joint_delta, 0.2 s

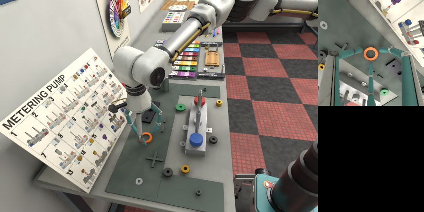R joints 106 -12 -115 61 115 -73 136, 639 178 22, 0 0 -100, 34 -94 0, 61, tips 0 -37 200, 32 18 199, -32 18 199. Torso joints 307. Base. Camera 396 558 550, 31 -68 -66, -93 -36 -7

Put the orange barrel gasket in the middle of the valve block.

R492499493500496510501501t500500500i500500500m500500500 B500500500
